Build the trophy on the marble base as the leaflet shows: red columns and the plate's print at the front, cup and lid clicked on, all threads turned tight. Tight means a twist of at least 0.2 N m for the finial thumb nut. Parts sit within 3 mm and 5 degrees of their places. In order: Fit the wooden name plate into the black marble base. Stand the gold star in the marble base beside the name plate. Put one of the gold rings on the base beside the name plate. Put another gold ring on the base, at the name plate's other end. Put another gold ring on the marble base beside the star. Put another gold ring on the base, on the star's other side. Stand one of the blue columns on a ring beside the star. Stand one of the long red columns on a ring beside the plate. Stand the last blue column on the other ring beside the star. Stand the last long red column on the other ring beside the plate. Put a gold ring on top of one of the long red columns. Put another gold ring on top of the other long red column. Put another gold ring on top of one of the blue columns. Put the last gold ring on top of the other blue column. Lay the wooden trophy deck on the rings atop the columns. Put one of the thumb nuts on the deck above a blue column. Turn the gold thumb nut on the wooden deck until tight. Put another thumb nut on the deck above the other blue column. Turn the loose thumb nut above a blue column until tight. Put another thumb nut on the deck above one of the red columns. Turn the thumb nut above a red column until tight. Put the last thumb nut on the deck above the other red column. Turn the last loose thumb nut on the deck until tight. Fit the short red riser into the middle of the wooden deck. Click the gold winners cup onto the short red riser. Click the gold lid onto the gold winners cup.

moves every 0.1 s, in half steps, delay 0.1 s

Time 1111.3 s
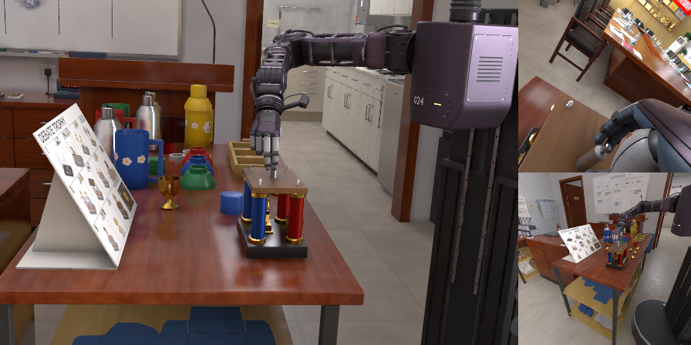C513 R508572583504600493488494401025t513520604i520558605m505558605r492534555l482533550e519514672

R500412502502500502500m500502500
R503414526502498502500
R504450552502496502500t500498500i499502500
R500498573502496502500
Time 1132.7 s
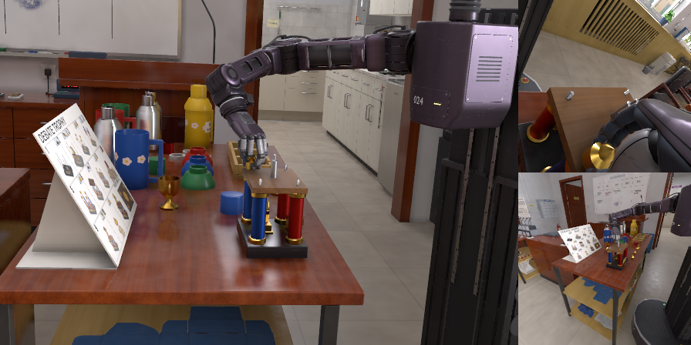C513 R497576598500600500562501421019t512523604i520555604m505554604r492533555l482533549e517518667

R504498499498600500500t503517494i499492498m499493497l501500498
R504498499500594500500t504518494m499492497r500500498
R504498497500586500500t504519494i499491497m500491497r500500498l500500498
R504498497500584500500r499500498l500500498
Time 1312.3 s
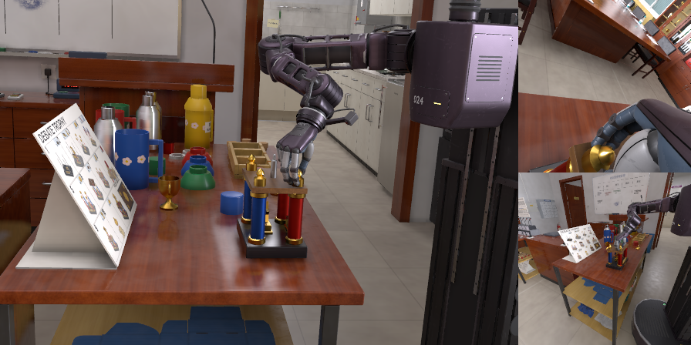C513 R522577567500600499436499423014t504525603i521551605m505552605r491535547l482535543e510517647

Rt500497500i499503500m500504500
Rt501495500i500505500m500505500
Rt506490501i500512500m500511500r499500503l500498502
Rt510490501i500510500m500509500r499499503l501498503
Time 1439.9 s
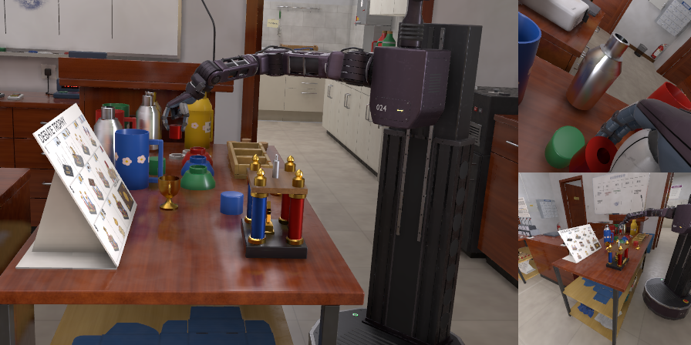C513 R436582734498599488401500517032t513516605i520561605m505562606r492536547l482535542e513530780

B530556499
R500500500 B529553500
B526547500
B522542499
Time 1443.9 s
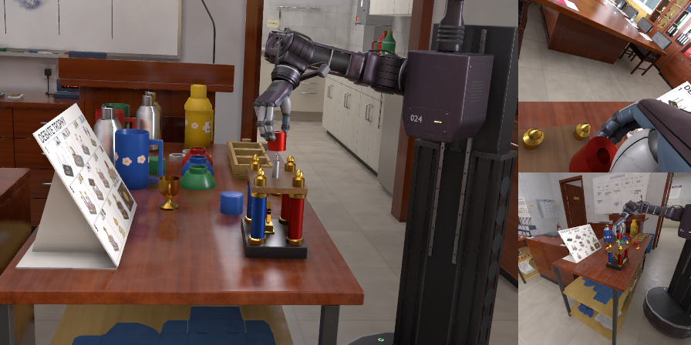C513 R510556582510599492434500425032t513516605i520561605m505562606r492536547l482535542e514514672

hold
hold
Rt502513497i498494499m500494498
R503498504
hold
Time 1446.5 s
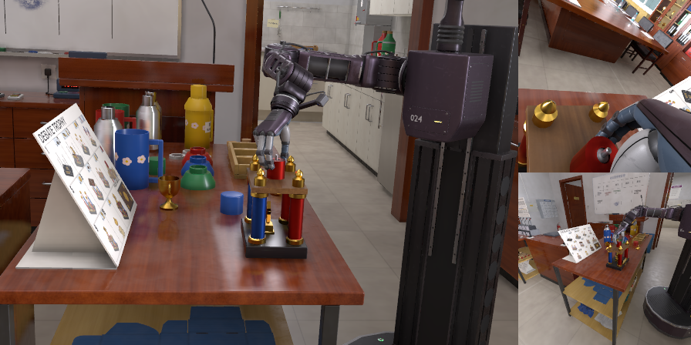C513 R511572583510599491434499425034t512515604i520562606m506563606r492536547l482535542e513523672

Rt500492500i500509500m500509500r500498502l500499503
Rt501494500i500506500m500506500r500498503
Rr500499505l501498505
Rr500499504l500500503
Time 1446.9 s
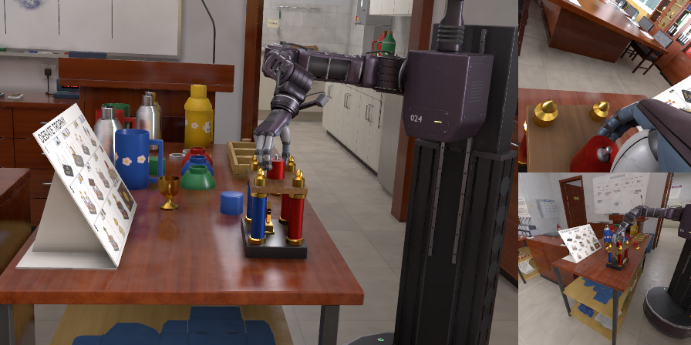C513 R511572583510599491434500425050t512508604i520570606m506571606r492534549l482534545e513523672

Rr500500502l500500502
Rr500500502l500500501
Rl500500501
Rr500500502l500500501
Rl500500501
Rr500500501
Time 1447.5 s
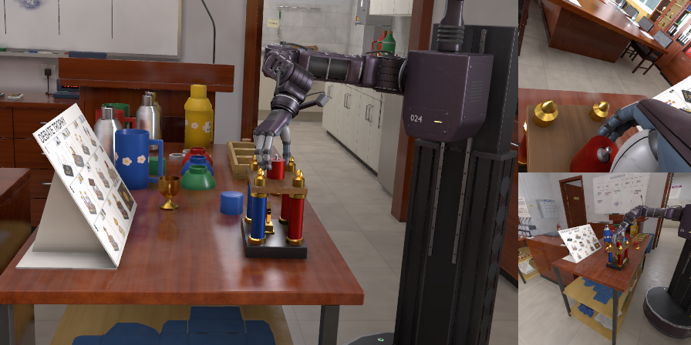C513 R511572583510599491434500425051t513507604i520571606m506571606r492534554l482534549e513523672

Rl501499501
R502474500500502502500i500501500m499501500e502480500
R502430500502506502500e505458497
R489418515502514502500t500498501i500502500m500502500e505454505
R461446540503522504500t500498501
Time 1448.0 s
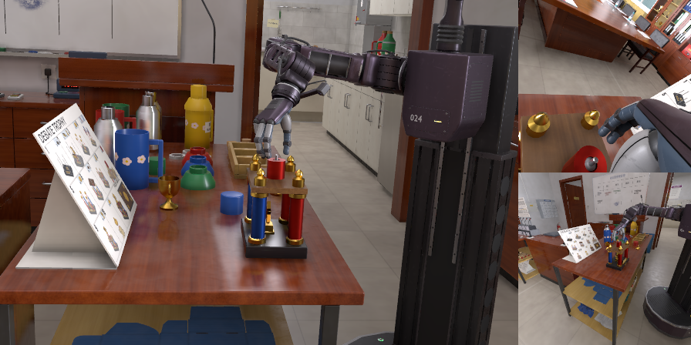C513 R510563583509599491432500427052t513507604i520572606m505572606r492534555l482533550e513518672

R436488560505526503500t500498500i500502500m500502500
R426520568505524503500i500502500
R424536568505522503500t500498500i500502500m500502500
R426540568505520503500t500498500e495516548
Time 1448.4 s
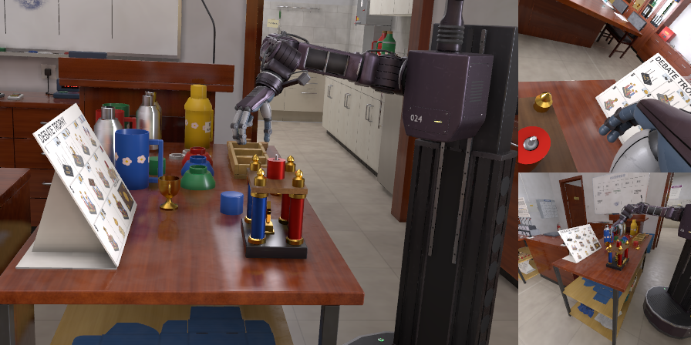C513 R496562596505600492420500440057t513505605i520574606m505574606r492534555l482533550e512516680

R426542570504520501500t500498500i500502500m500502500
R426542570503520504500
R426542570503520504500t500498500i500502500m500502500
R426542570505522503500
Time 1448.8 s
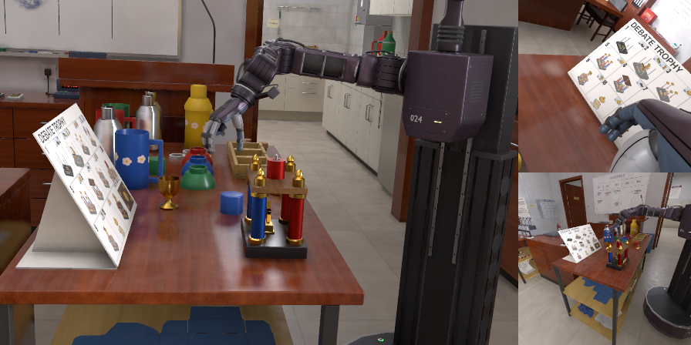C513 R479571610503600494412500453061t513503605i520576606m505576606r492534555l482533550e511521690

R426540570504522501500t500498500i500502500m500502500e502514528
R426540568504520501500
R426540568505520503500t500498500i500502500m500502500
R426542568505520503500
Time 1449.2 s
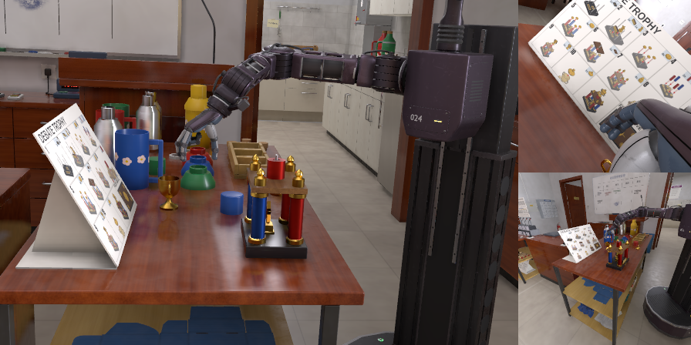C513 R463580625502600497406501466065t512501605i520578606m505578606r492534555l482533550e511525695

R424542570504520501500t500498500i500502500m500502500
R424540570504520501500
R441530554502516502500
R473514526501508504500
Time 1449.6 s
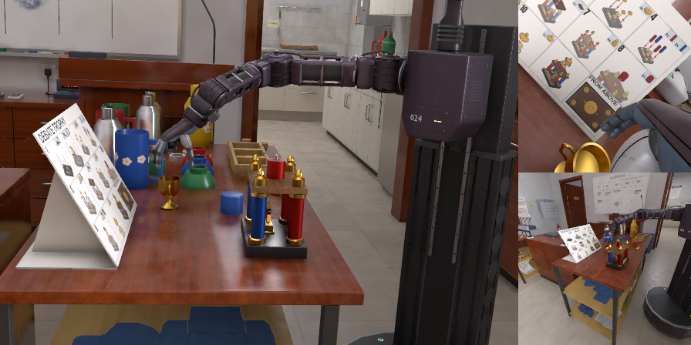C513 R446589639501600500402501480069t512498605i520580606m505580606r492534555l482533550e511530696

hold
hold
hold
hold
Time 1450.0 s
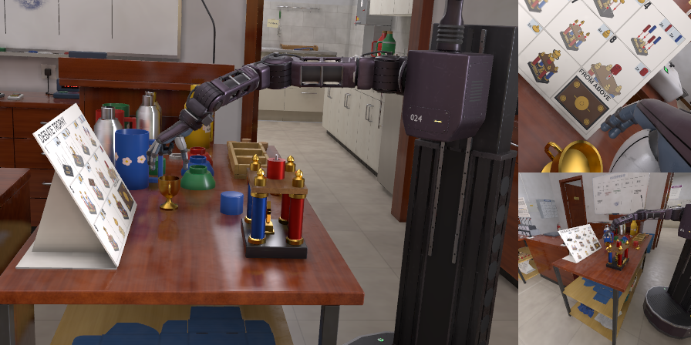C513 R444590641500600500402500482070t512498605i520580606m505580606r492534555l482533550e511531695

R502522498e498506490
R504546497500498500500e500516488
R504550499e500518488
R502540502
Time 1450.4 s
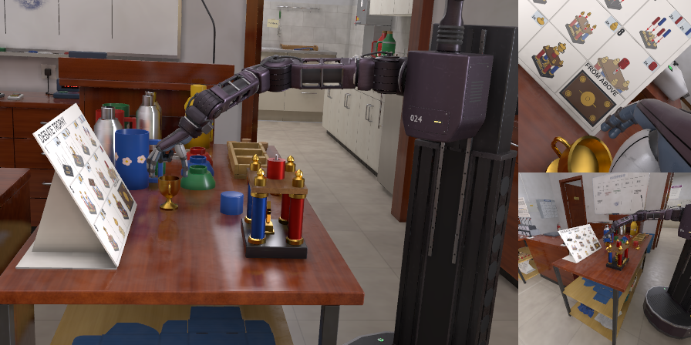C513 R444596641500600500402500482070t512498605i520580606m505580606r492534555l482533550e511533694

R502520500500500500500
R504506499
hold
Rt500504500i500496500m500496500
hold
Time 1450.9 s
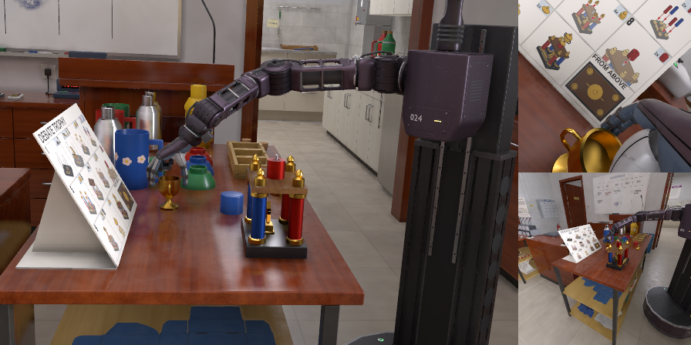C513 R444601641500600500402500481070t512498605i520580606m505580606r492534555l482533550e511535692

Rt500504500i500496500m500496500
Rt500504500i500496500m500496500
Rm500495500
Rt500504500i500496500m500495500
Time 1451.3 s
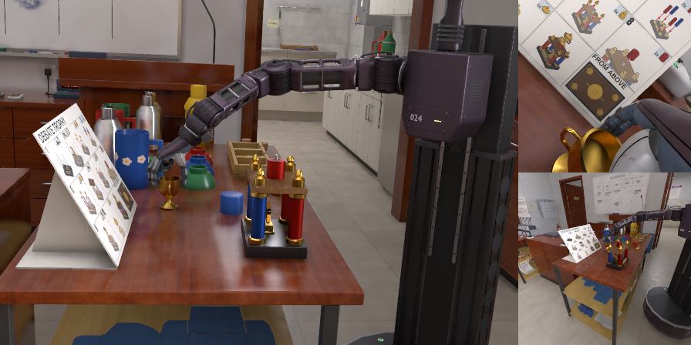C513 R444601641500600500402500481060t513503605i520575606m505575606r492534555l482533550e511535692

Ri500496500m500495500
Rt500499500i500496500m500500499
Rt500501500i500500499m500499499
Rt500509500i500498500m500496499r500500499l500500499
Rt501515499i500496500m500493499r500500497l500500498
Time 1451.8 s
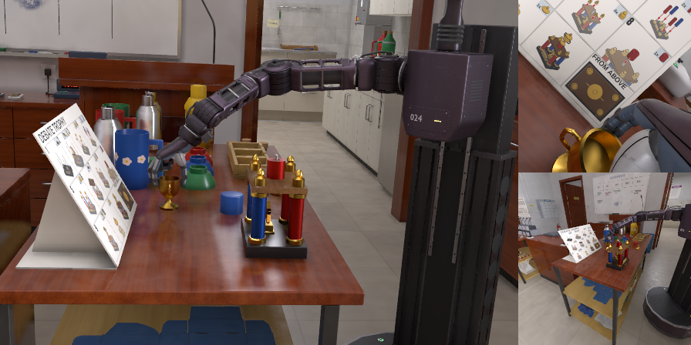C513 R444601641500600500402500481055t513504605i520571605m505572605r492534555l482533550e511535692

Rt501516499i500494500m500492499
Rt501516499i499492500m500491499l501500498
Ri499491500m500490499r500500498l501500498
Rt500515499r500500498
Rr500500498l500500498
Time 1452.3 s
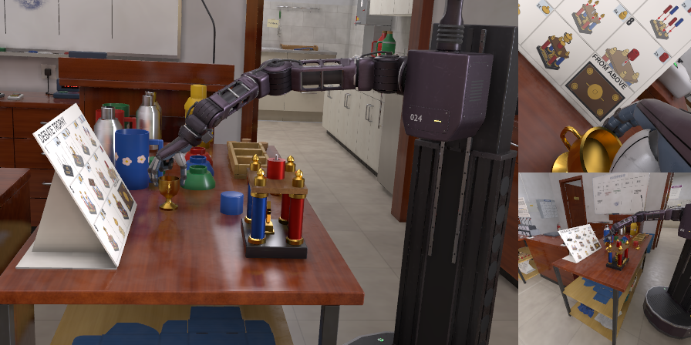C513 R444601641500600500402500481052t513506605i520571606m505570605r492534551l483533546e511535692

hold
Ri499493499r500500498l500500498
R502494500
R502488500
R502476500i500493500r500501499l500501499
R502464500
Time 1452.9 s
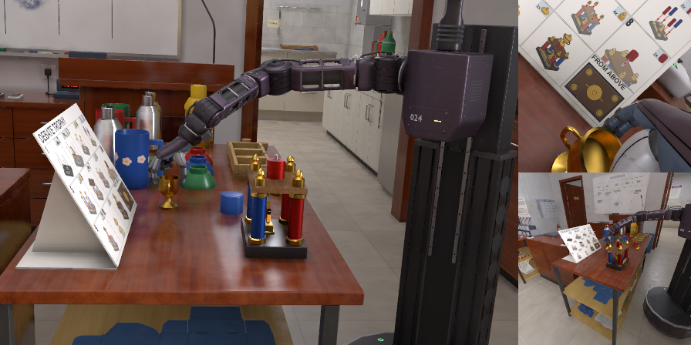C513 R444600641500600500402500481052t513506605i520571605m505570605r492534549l482533544e511534693

R502450502
R504442501r499501499l500501499
R504450499
R502474500
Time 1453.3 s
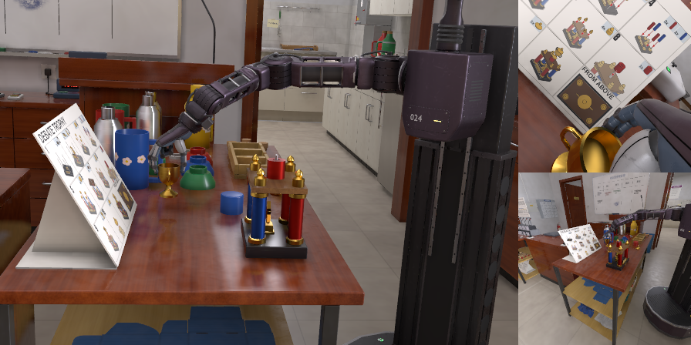C513 R444591641500600500402500482052t513506605i520571606m505570605r492535548l482534543e511531695

hold
hold
hold
R504498499
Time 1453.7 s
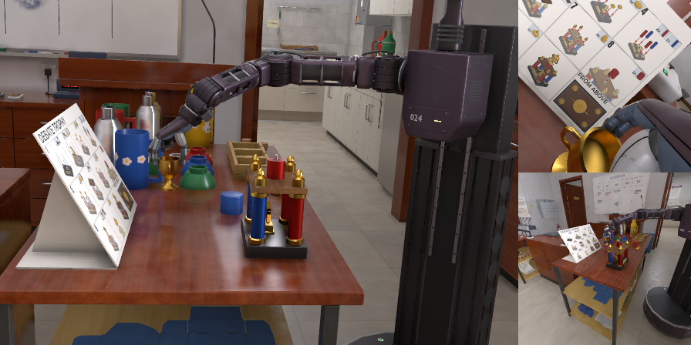C513 R444588641500600500402500481052t513506605i520571606m505570605r491535547l482535543e511529695

B501505496
B502513488
B504522479
B506530472
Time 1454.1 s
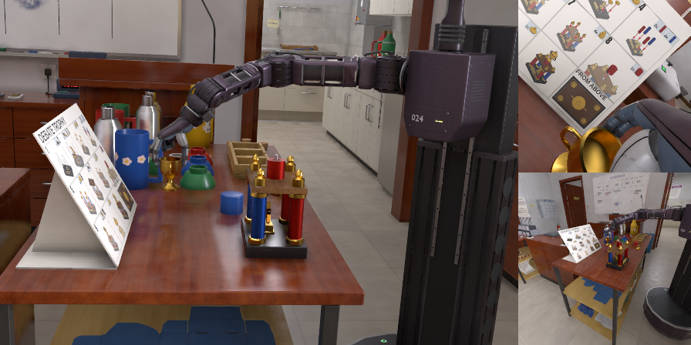C513 R445588642500600500401500483052t513506605i520571606m505570605r491535547l482535543e513529695

B507539464
B509546457
B511552451
B512557447
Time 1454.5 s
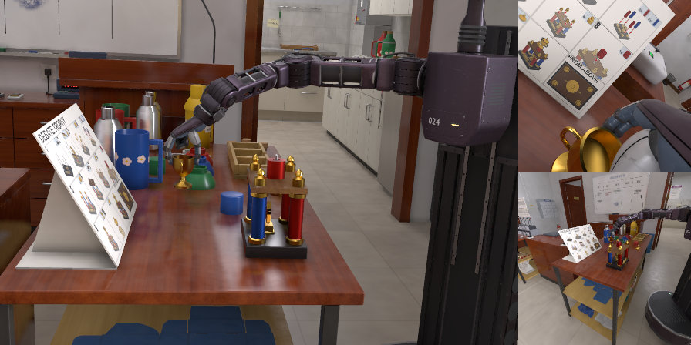C513 R454587649500600500400500496052t513506605i520571606m505570605r491535547l482535543e526529694

B512560444
B514564440
B514566438
B515567437
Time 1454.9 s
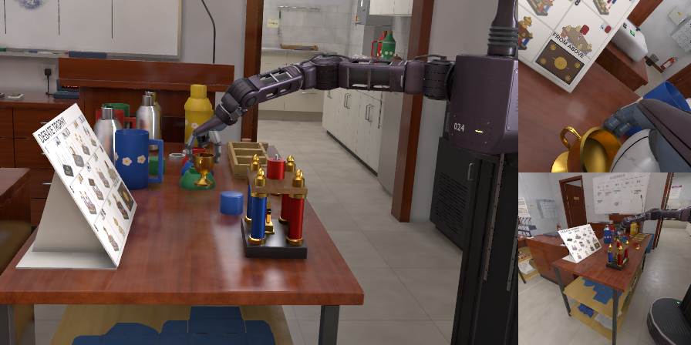C513 R467587657500600500401500513052t513506605i520571606m505570605r491535547l482535543e545529688

B515566438
B514563441
B512560443
B511556447
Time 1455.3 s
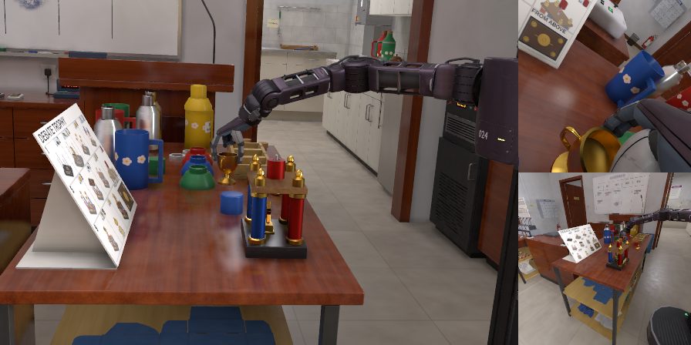C513 R482587662500600500405500532052t513506605i520571606m505570605r491535547l482535543e565529679

B510551452
B509544459
B507537466
B506530472
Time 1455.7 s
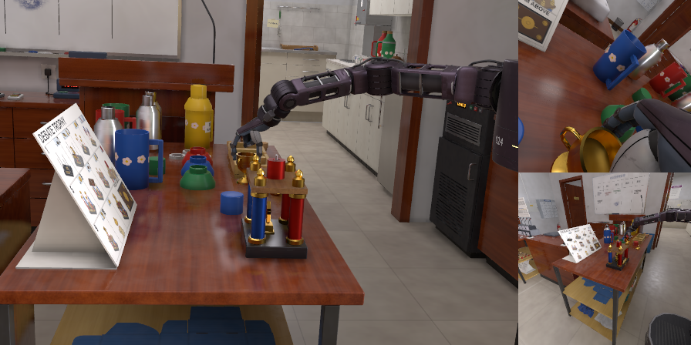C513 R494587664500600500411500545052t513506605i520571606m505570605r491535547l482535543e579530669

B504520481
B502512489
hold
hold
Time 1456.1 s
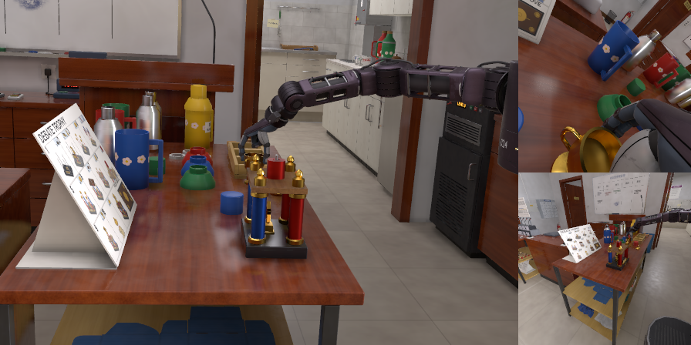C513 R499588665500600500413500549052t513506605i520571606m505570605r491535547l482535543e585530664

hold
hold
hold
R504454489500492500500
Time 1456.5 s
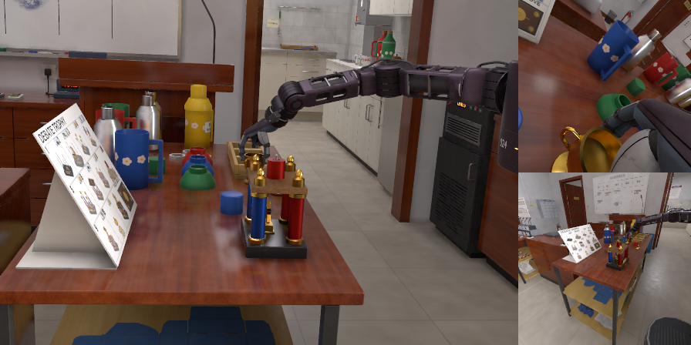C513 R499588665500600500413500549052t513506605i520571606m505570605r491535547l482535543e585529664

R506416478500486500500
R511410451500482500500
R511428422500482500500
R512444406500482500500
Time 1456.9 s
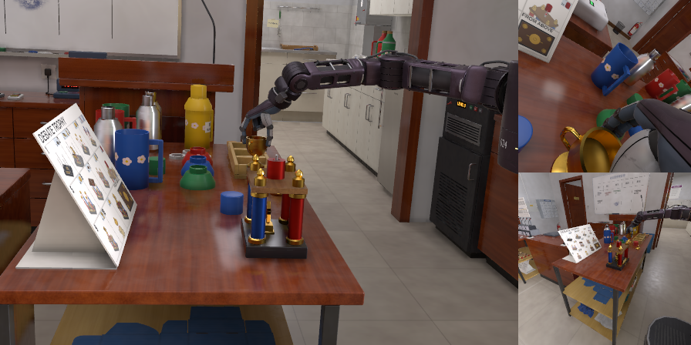C513 R500573658500600500408500540052t513506605i520571606m505570605r491535547l482535543e587525666

R515452399500482500500e490474490
R517456399500482498500e489472486
R517456399500482498500e484474481
R514456397500482500500
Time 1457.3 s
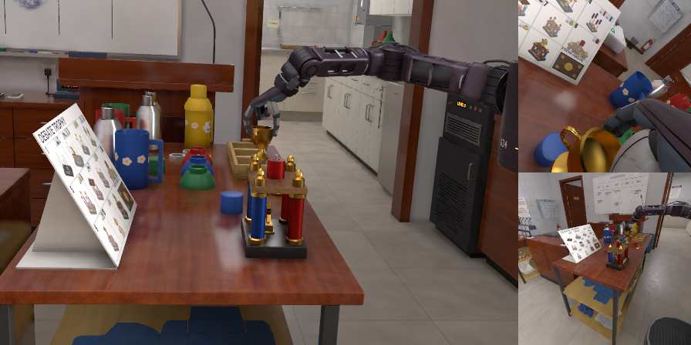C513 R503563637500600500404500528052t513506605i520571606m505570605r491535547l482535543e586519664

R514456397500484500500
R514456397500484500500
R515456399500482500500t501516498i498492499m500491498r500501499e478458462
R515456399500482500500e481444457
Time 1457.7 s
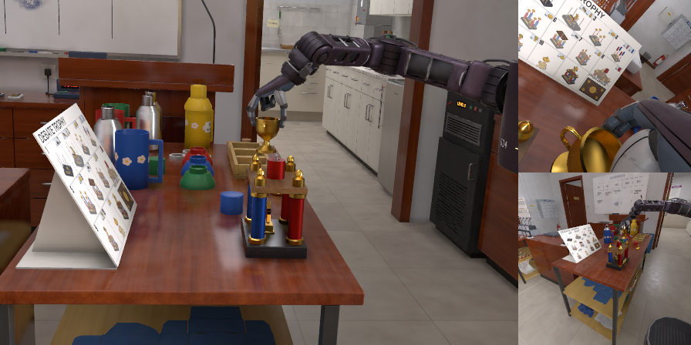C513 R506554616500600501401500516052t513506605i520571606m505570605r491535547l482535543e581515658

R517454399500482500500e482444453
R516456397500482498500e479456447
R515462399500482498500e483456444
R513484412498482500500e484470452
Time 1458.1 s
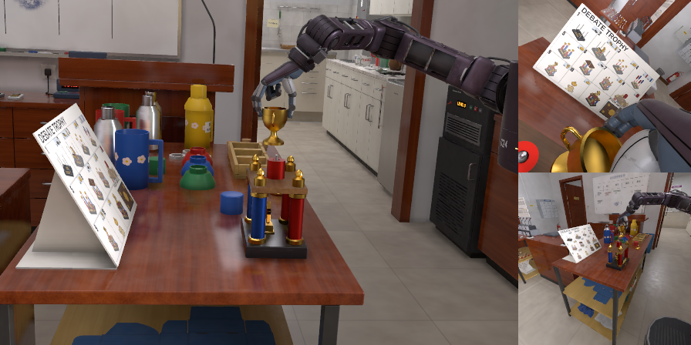C513 R509545595501600501400501503052t513506604i519570605m505570605r491536547l482535543e577504648

R511506424498482500500e485490464
R509514455500488500500
hold
hold
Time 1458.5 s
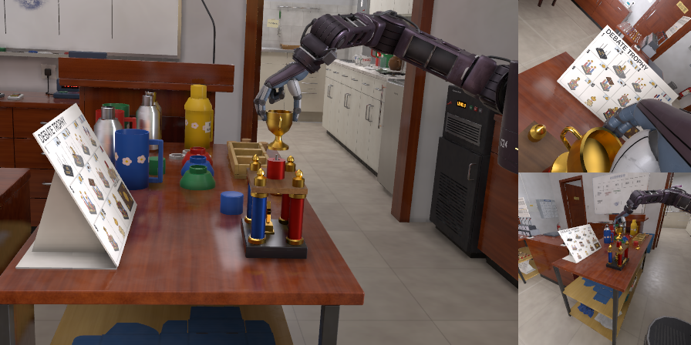C513 R511546582500600501400501493052t513506604i519570605m505570605r491536547l482535543e574500639

hold
R502498498t500517499i500493500
R501504496500496500500
R502514498500492500500
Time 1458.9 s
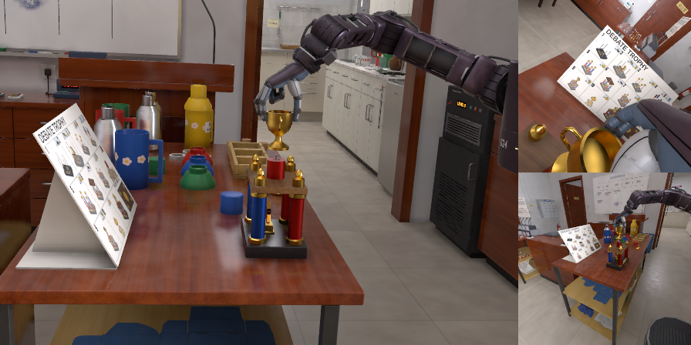C513 R511546583500600501400500492052t513506604i520570605m505570605r491536547l482535543e574500639

R502520500500492502500
R502518500
R502512498500498500500
hold
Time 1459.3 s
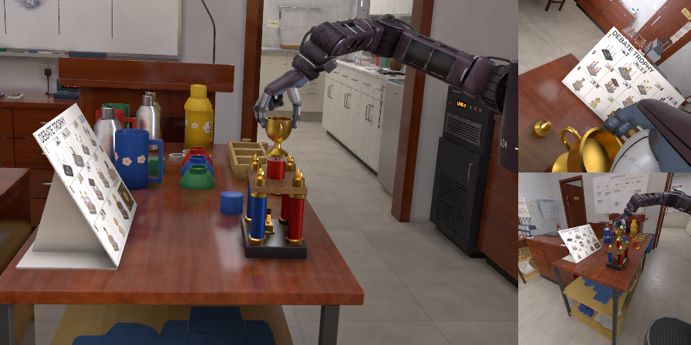C513 R511550583500600501401500488052t513506604i520570605m505570605r491536547l482535543e574503641

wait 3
Rt501527496i499488499m500487497r500500501l500500501
Rt503540489i498481497m500481494
Rt503541489i498480497m500480494
R504500497t503542487i498479496m499478493r500500499
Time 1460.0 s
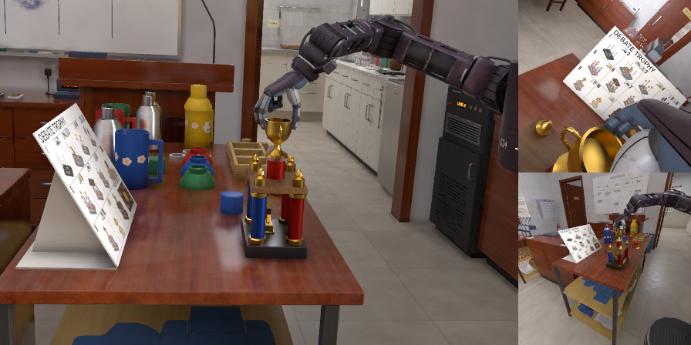C513 R510550583500600501401500488050t513507604i520570605m506570605r491536548l482535543e574503641

R504506497l500500499
R502514498
R502518500
R502520500
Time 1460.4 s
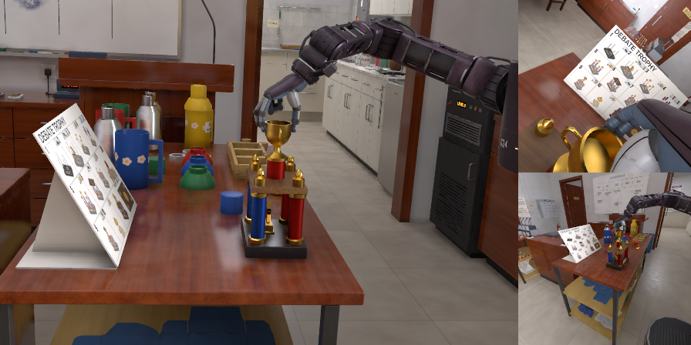C513 R511552583500600501401500488050t512507604i519570605m504570605r492536547l481535543e573504641

R502526498502500500500
R502532498
Rt504542488m500479495r500501500
hold
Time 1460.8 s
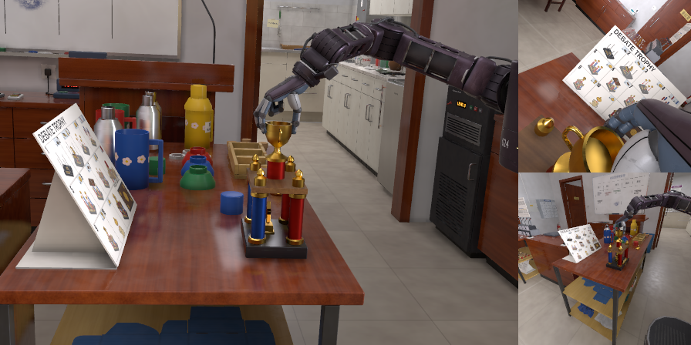C513 R511553583498600501401498488050t511507604i519570605m504570604r492536547l481535542e573505641

R501518496
R502508498
R502498498
R502492498
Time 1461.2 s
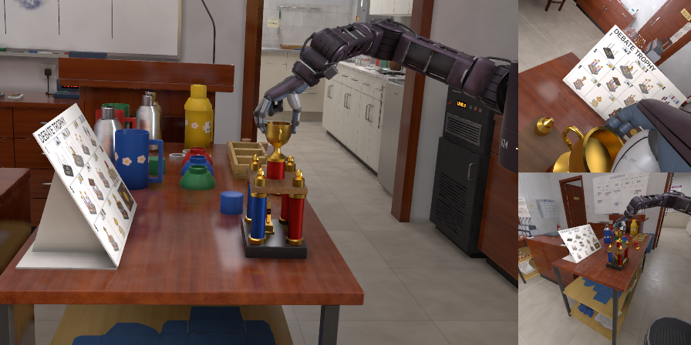C513 R511553583499600501401499488050t511507604i519570605m504570604r492536547l481535542e573504641

R501490496
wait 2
Rt502523497i500490499m500489498
Rt500501500i500501500m500499500
Rt500498500i500502500m500502500
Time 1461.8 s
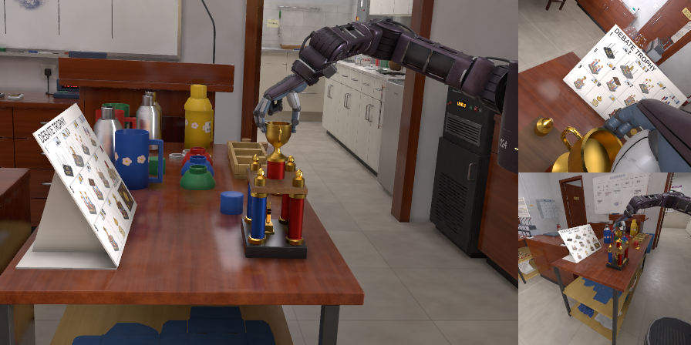C513 R510552583500600501401500488051t511506604i519570605m504569605r492536547l481535542e573504641

Rt500497500i500504500m500504500
Rt501490499i500510500m500510500r500500501l500500501
Ri500511500m501513499r500497503l501498504
R502502500t501496500i500504500m501506500r500499504l501499503
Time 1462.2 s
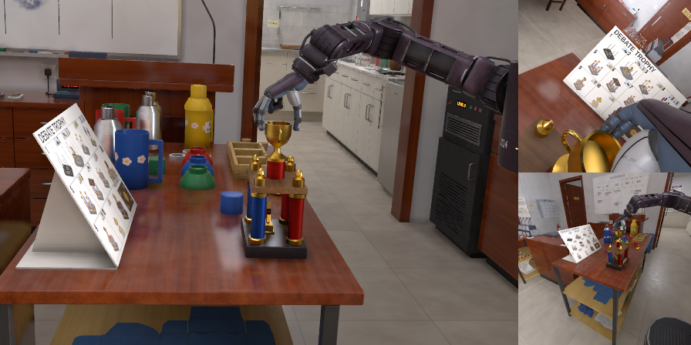C513 R511551582500600501401500488067t511498604i519578605m504577605r492536547l481535543e573504640

Rt501501501m501500500r500499506l501499505
Rt501503501r500499504
Ri501500500r500499504l500500503
Rt500502500r500500502
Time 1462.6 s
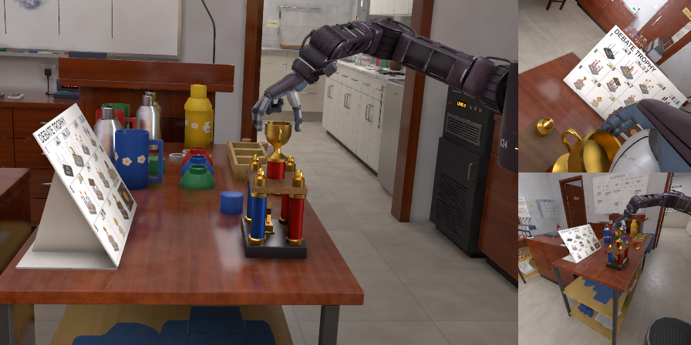C513 R511552582500600501401500488070t513497604i519580605m505580605r492534554l482533549e573504641

Rl500500501
hold
R502492500t500501500i500499500m500499500
R502454500e507476496
R503420504t500501500e513462495
R506434531t500511501i499495501m500495500e522476520
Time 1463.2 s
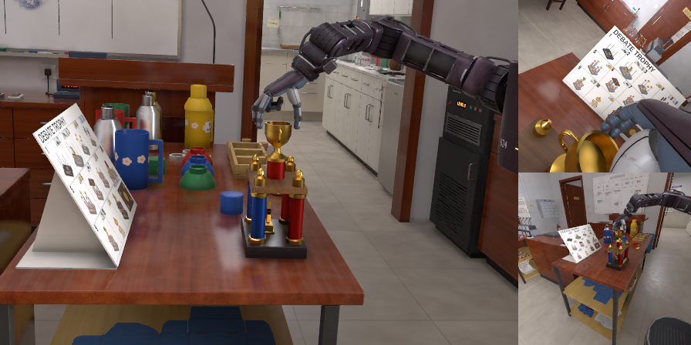C513 R510548583500600501401500488067t513500604i520579605m505579605r492534555l482533550e574502640

R509474564500498500500t500504500i500496500e528500547
R507516586t500511500i500494500m500495500e531520565
R508542590t500500499i500498499e532532567
R509554586t500505500i500498500m500495500e533538565
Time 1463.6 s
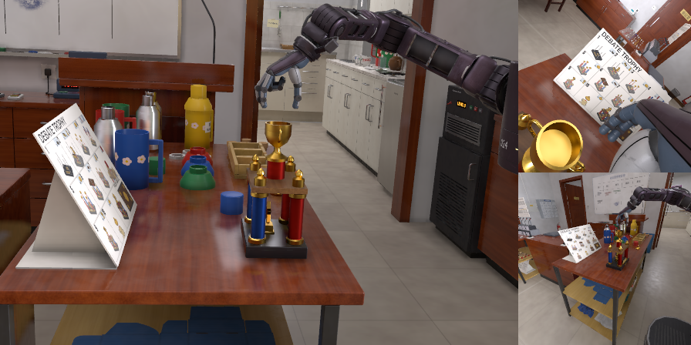C513 R511541594500600501401500487055t513507605i520574606m505575605r492534555l482533550e579501649

R509556586t500499500m500499500e537540562
R507554588t500498500i500499500m500499500e538540556
R508554590500500500500t500499500e539540551
R509556588t500506500i500497500m500497500e540538547
